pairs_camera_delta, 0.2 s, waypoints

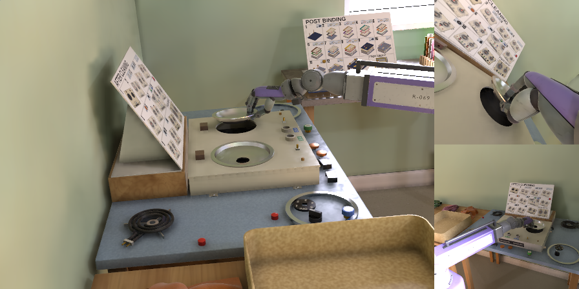R 113 -94 1629, -41 76 51, -87 -50 5, 0, tips 17 44 119, 20 58 121, 4 53 122, -12 55 118, -27 59 108. Base. Camera 662, -8 -92 -39

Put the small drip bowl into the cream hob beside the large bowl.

position x=+3 y=+20 z=+7 rotation rx=+2.3 ry=+1.1 rz=-4.4 thumb thumb_x=+0 thumb_y=+33 thumb_z=-21 index index_x=+0 index_y=-25 index_z=-12 middle middle_x=+1 middle_y=-23 middle_z=-15 ring ring_x=+1 ring_y=-2 ring_z=-1 little little_x=+0 little_y=-3 little_z=+0
